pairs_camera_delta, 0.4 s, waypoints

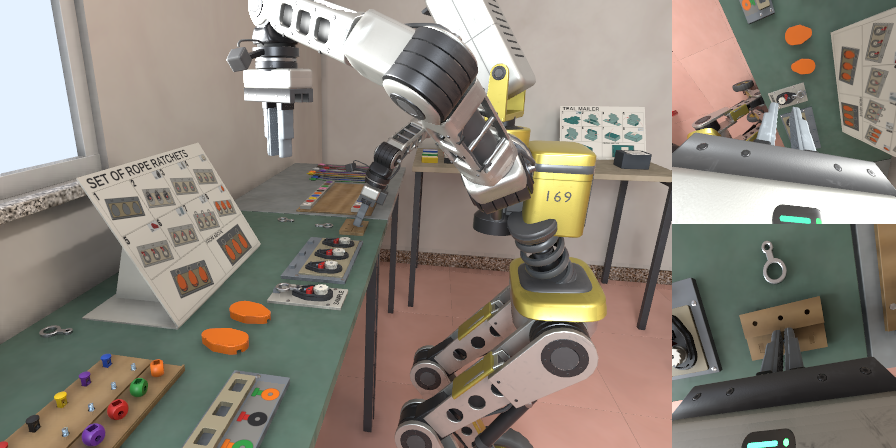R 64 -7 1310, -37 86 36, 21 -30 93, 5. L -90 -121 728, 0 95 31, -73 -21 65, 18. Base. Camera 425, 0 -95 -31

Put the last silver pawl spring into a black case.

R: position x=-2 y=-25 z=-14 rotation rx=+0.0 ry=+0.6 rz=+0.1 grip=+1 | L: position x=+0 y=+0 z=+0 | base forward=+0 left=+0 turn_left=+0.0
